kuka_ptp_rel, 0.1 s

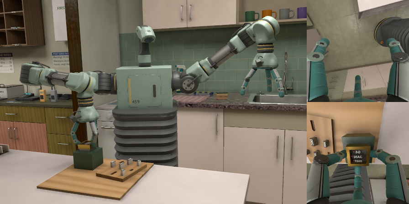R joints 108 46 -105 122 -110 96 2, 421 -200 105, 2 2 -100, -74 -67 -3, 48, tips 0 -35 146, 32 19 146, -20 11 144. L joints -11 128 12 90 -87 107 -117, 396 494 290, 0 0 -100, 0 -100 0, 142, tips 0 82 147, 71 -41 147, -71 -41 147. Torso joints 337. Camera 1620 144 463, -98 -7 -16, -6 100 -3

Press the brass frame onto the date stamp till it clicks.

R: PTP_REL {A1 -0.07, A2 -0.07, A3 -0.23, A4 0.16, A5 -0.46, A6 -0.02, A7 0.18}
R: GRIP(32.2)
